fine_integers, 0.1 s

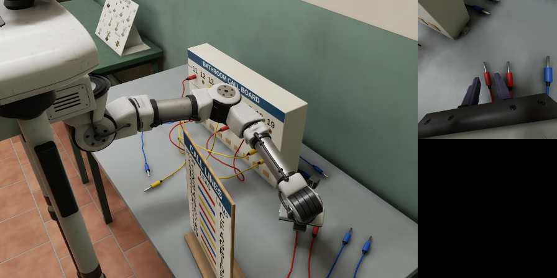R 669 -328 42, 42 36 -84, 65 -76 0, 32. Base. Camera 58 -789 885, 44 66 -60, 82 -57 -2
66899,-32809,4193,-26582,-9827,-7969,3166,0,0,0

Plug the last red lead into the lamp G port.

66901,-32666,3791,-26452,-10056,-7993,3166,-11,20,0
